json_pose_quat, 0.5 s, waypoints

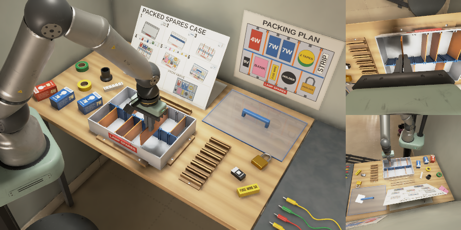R 427 -132 117, 0 0 -100, -37 93 0, 2. Base. Camera -4 -884 1016, 41 59 -70, 83 -56 1
{"arm": {"position": [0.427, -0.132, 0.117], "rotation": [0.001, -0.186, 0.983, 0.000], "gripper": 0.002}, "base": [0.000, 0.000, 0.000]}

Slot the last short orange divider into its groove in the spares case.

{"arm": {"position": [0.427, -0.132, 0.094], "rotation": [0.001, -0.187, 0.982, -0.001], "gripper": 0.000}}
